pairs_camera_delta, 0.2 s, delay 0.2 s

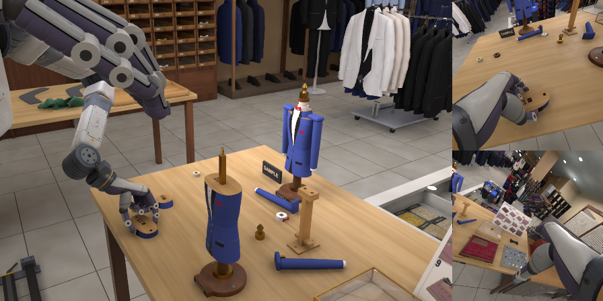R -105 -12 254, 32 81 49, 88 -44 16, 96, tips 15 -12 123, 21 106 124, 4 106 125, -13 107 122, -28 104 102. L -216 190 1037, 26 96 6, -78 24 -57, 33, tips 15 -13 125, 15 -79 125, 6 -44 74, -10 -40 66, -22 -39 60. Camera 1458, 0 -92 -40

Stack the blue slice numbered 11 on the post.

R: position x=+0 y=+0 z=+0 thumb thumb_x=+0 thumb_y=+0 thumb_z=+0 | L: position x=+1 y=+0 z=+0 rotation rx=+0.1 ry=+0.0 rz=+0.0 grip=-18 thumb thumb_x=+2 thumb_y=-20 thumb_z=-3 index index_x=+2 index_y=+22 index_z=-4 middle middle_x=+0 middle_y=+0 middle_z=-3 ring ring_x=+0 ring_y=+0 ring_z=-3 little little_x=+1 little_y=+0 little_z=-3
